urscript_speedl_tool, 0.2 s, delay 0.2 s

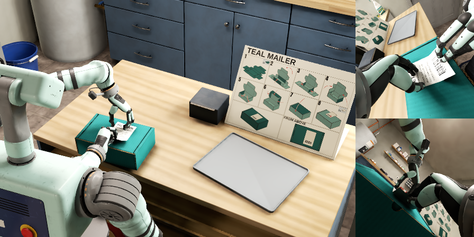R -242 1073 1274, 31 60 74, 24 -80 55, 0, tips 12 28 104, 16 36 103, 3 38 104. L -228 1086 1346, -22 96 -18, -97 -20 13, 29, tips 13 -18 104, 18 -61 105, 4 -58 104. Base. Camera 1178, -1 62 79, 100 2 0

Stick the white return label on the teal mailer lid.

speedl(in_tool([0.000, 0.000, 0.000, 0.00, 0.00, 0.00]), a=5) # right
rq_move(248) # right
set_thumb([-0.001, -0.013, 0.001]) # right
set_index([-0.003, 0.007, 0.002]) # right
set_middle([0.000, 0.005, 0.000]) # right
speedl(in_tool([0.000, 0.000, 0.000, 0.00, 0.00, 0.00]), a=5) # left
rq_move(154) # left
set_thumb([0.000, 0.000, 0.000]) # left
set_index([0.000, 0.000, 0.000]) # left
set_middle([0.000, -0.005, 0.003]) # left
set_base([0.000, 0.000, 0.00])
